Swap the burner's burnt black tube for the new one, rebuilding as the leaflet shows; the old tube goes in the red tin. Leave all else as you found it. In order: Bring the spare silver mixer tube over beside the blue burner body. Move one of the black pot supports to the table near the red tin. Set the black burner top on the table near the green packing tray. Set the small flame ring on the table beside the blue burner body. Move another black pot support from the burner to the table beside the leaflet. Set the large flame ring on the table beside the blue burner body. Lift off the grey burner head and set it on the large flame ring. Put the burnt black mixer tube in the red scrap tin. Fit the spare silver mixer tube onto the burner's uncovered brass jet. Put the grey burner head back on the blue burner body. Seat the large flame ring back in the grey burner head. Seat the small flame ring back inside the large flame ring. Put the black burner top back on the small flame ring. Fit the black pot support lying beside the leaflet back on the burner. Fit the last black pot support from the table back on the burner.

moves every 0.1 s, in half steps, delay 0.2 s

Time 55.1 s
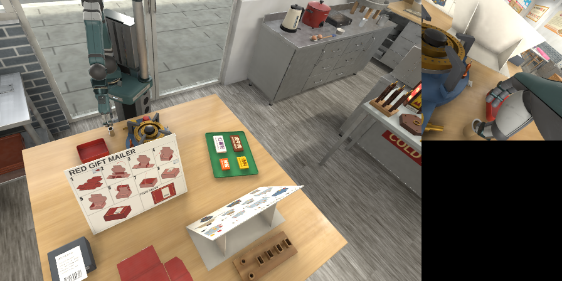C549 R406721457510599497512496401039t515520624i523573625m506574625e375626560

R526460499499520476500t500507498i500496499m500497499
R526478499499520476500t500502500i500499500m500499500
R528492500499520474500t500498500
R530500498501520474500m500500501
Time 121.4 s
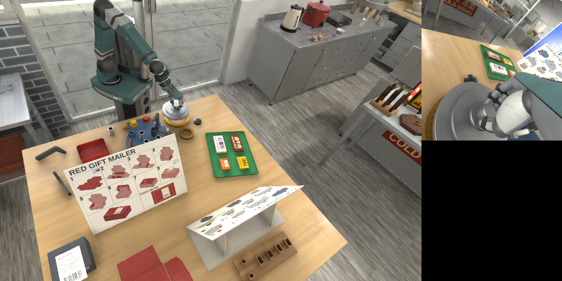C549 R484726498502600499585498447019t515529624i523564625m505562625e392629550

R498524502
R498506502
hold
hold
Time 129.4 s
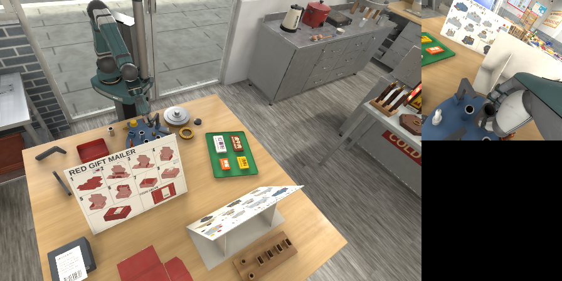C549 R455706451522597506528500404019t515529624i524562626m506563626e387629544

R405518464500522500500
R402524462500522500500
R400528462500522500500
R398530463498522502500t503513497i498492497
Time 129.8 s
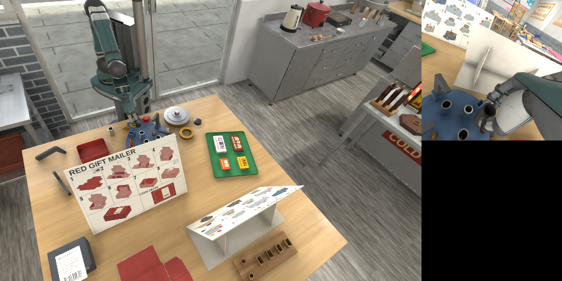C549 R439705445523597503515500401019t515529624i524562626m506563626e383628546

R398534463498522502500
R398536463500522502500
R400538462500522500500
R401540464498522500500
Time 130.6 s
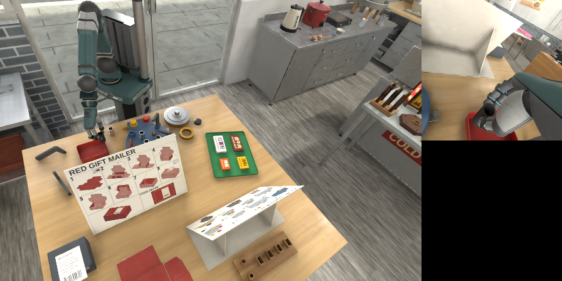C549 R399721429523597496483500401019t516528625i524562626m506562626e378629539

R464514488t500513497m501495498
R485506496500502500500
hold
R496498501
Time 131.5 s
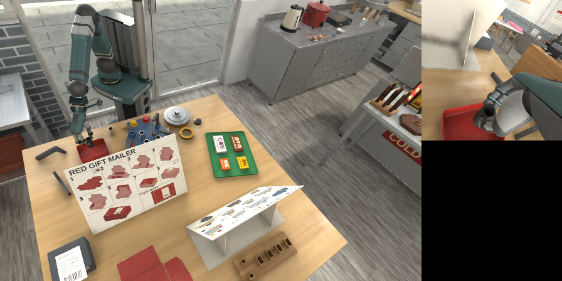C549 R388725425522597494476500403019t515528625i524562625m507562626e376631533

R500548502
R500538502
R500526500
R498514500
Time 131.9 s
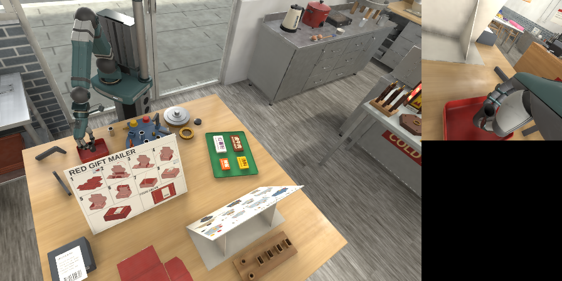C549 R388735425522597494476500403019t515528625i524562625m507562626e377633528

hold
hold
R500500500
Rt501510497i499494498m500496498
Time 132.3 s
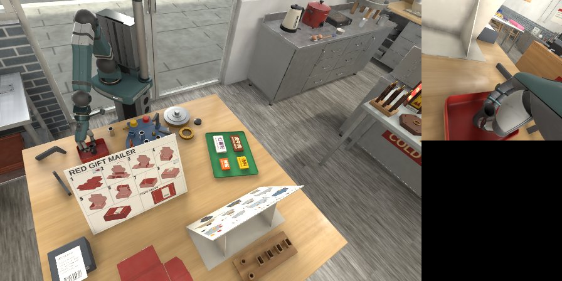C549 R388739425522597494476500403019t515528625i524562625m507562626e377634526

Rt500504499i500498499m500499499
Rt500499500i500501500m500501500
Rt500497500i500503500m500503500
Rt500495500i500505500m500505500
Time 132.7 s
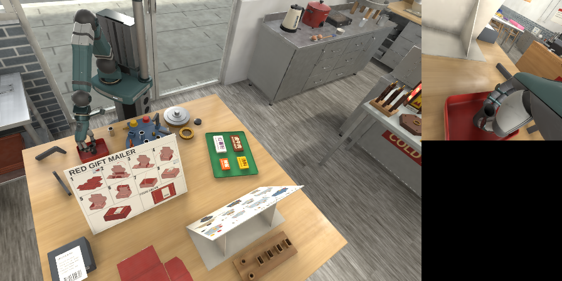C549 R388739425522597494476500403020t515527625i524562625m507562625e377634526

Rt500488500i500513500m500514500
Rt500492500m500511500
Rt500496500i500507500
Rm499501500
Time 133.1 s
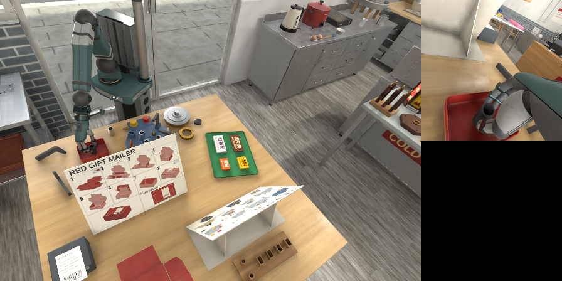C549 R388739425522597494476500403032t515522625i524568625m507569625e377634526

hold
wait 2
R500476502
R503452510500498500500
R514448532500496500500
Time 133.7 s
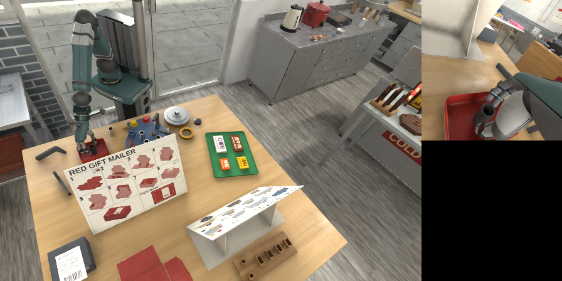C549 R388739425522597494476500403043t515518625i524576625m506575625e377634526

R525460555502494500500
R532478575502492500500
R537494584500490500500
R539502586500488500500
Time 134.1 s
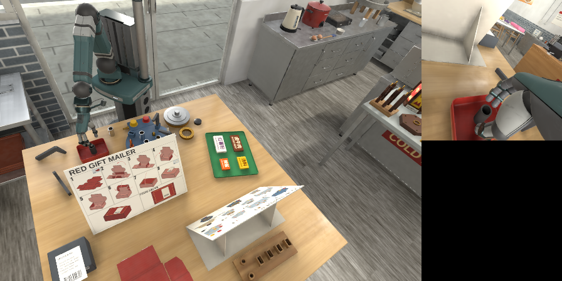C549 R391729432522597494478500402043t515518625i524576625m506575625e377630537

R539504584502488500500
R533504570502490500500
R525506551502492500500
R515504526
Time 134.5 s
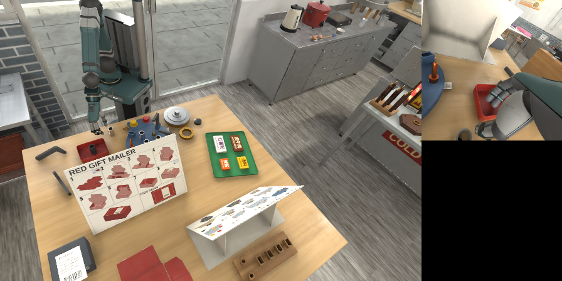C549 R398728450522597496486499401043t515518625i524576625m506575625e376627552

R507502509
hold
hold
hold
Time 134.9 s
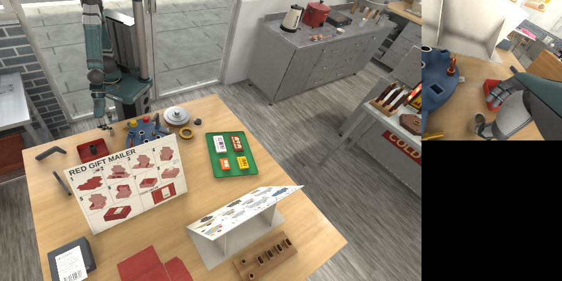C549 R401729457523597497489500401043t515518625i524576625m506575625e376626557

hold
R502516498
R502532498
R502536498
R502532500
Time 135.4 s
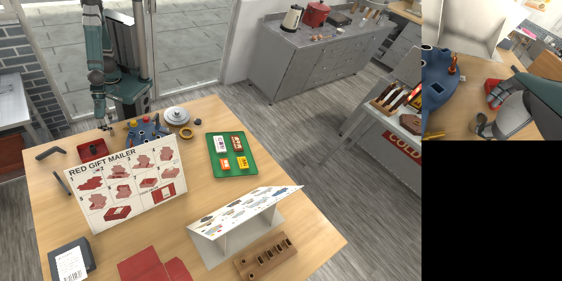C549 R402731457523597498490500401043t515518625i524576625m506575625e376626556

R500530502
R500526502
R500514500
R500504500
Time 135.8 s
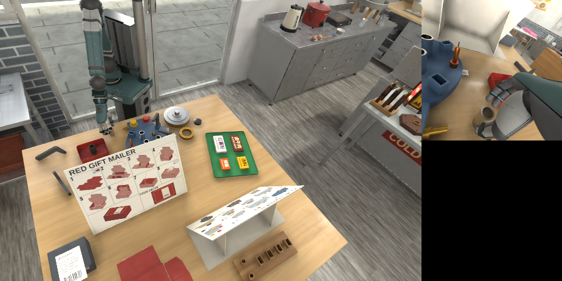C549 R402739457523597498490500401043t515518625i524576625m506575625e377627550

hold
Rt500507500i500495500m500495500
hold
Ri500495500m500495500
Rt500506500i500495500m500495500
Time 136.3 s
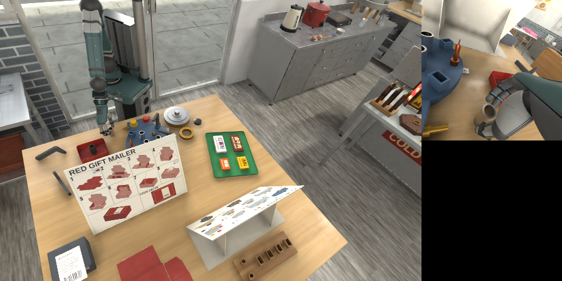C549 R402740457523597498490500401037t515521625i524573625m506573626e377627548

Rt500505500i500495500m500495500
Rt500505500i500495500m500495500
Rt500500499i500495500m500495500
Ri500495500m500497500
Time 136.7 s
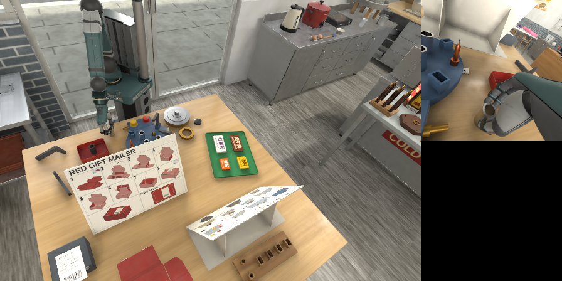C549 R402740457523597498490500401025t515527625i524567625m506567626e377627548

Ri500494500m500500499
Rt500501500i500499500m500499500
Rt501507499i499499499m500497499
Rt501511498i499497499m500495499
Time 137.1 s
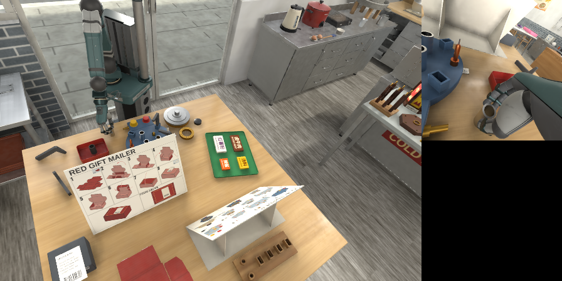C549 R402740457523597498490500401023t515526624i524562626m506565625e377627548

Rt501512497i499496498m500495498
Rt501509498
hold
Ri499495499
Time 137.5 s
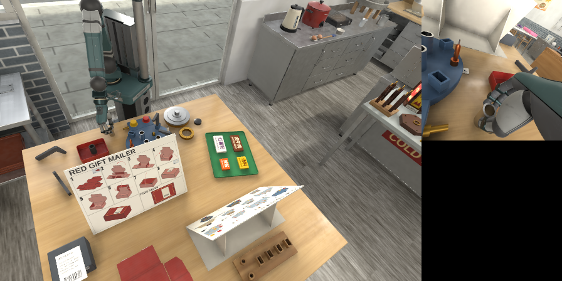C549 R402740457523597498490500401020t515528624i524563625m506564625e377627548

Rt500508498
R500496500
R508474499500498500500
R520448497500494500500
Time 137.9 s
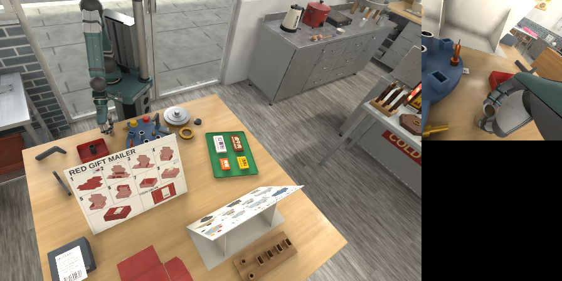C549 R402740457523597498490500401020t515528624i524563625m506563625e377627548

R540432495500490500500
R560430492500486500500
R576434492500482500500t501510498m500495498
R582438494500482500500t502511497i499495498m500494498
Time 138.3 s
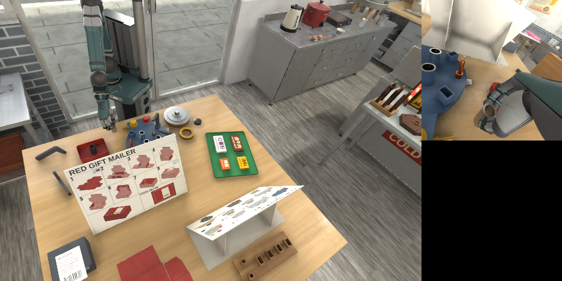C549 R408728456523597499495500400020t515528624i524562625m506563625e377626554

R586444493500482500500t502512497i499494498
R590446493500482498500
R592448492500482498500
R590450493500482500500
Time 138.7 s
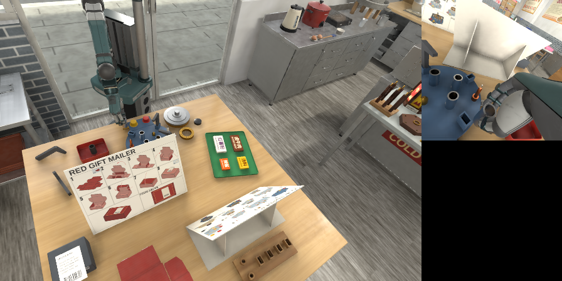C549 R425715454522597502509500400020t515528624i524562625m506563625e377626555

R590454494500484500500
R588458495500486498500
R574472495500488498500
R558490497500490498500
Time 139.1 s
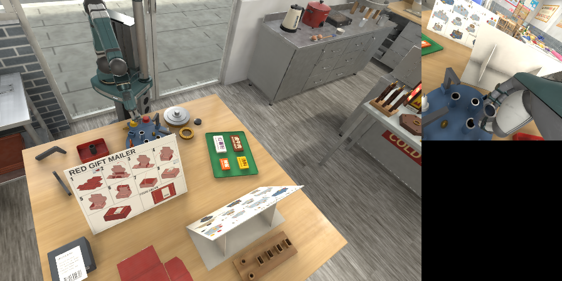C549 R444705452522597505522500402020t515528624i524562625m506563625e380627551

R542520499500494498500
R528548500500496498500
R516564500
R506566501
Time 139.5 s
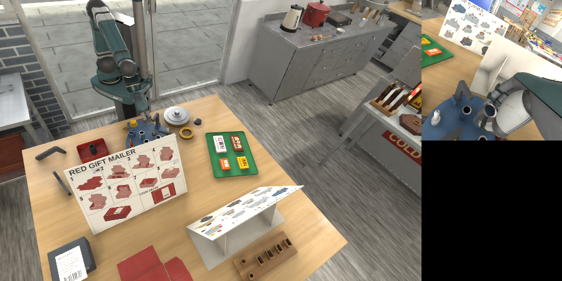C549 R455706452522597507528500404020t515528624i524562625m506563625e385628545

R500562502
R498550502
R498528500
hold
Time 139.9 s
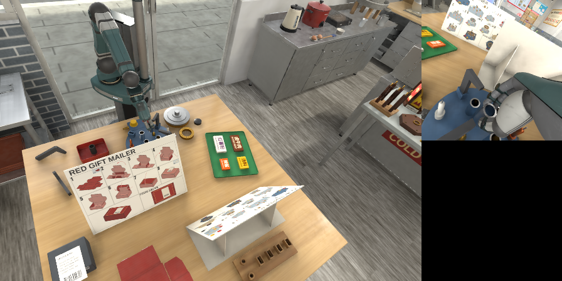C549 R456720452522597507529500404020t515528624i524562625m506563625e389630541

hold
hold
R504508516498494502500
R508516531497488504500
R508522533497488504500
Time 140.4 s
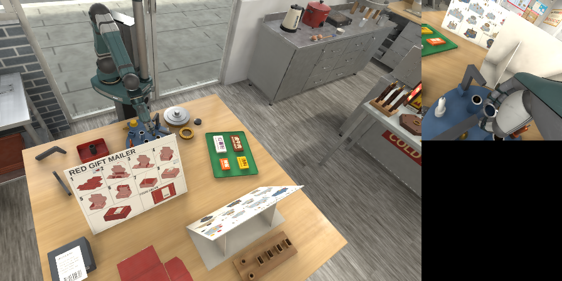C549 R456722452522597507528500404020t515528624i524562625m506563625e389630539

R505524526499490504500
R504530514498494502500
R503532506
R500534502
